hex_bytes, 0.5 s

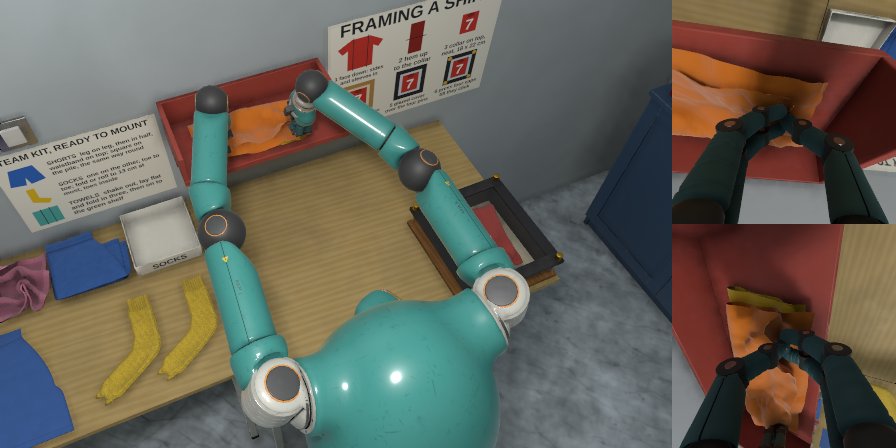R -92 1110 1127, -21 89 42, 37 46 -80, 0, tips 0 -2 142, 12 4 145, -12 5 145. L -297 1111 1064, -17 90 39, -89 3 -46, 0, tips 0 5 144, 12 -5 145, -12 -5 145. Base. Camera 1491, 1 81 59, 100 -1 0

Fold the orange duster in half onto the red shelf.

8088998126F47F67EBFFF80080080080080080080080080084980D80C800800800FFF800800800800800800800800800800800800
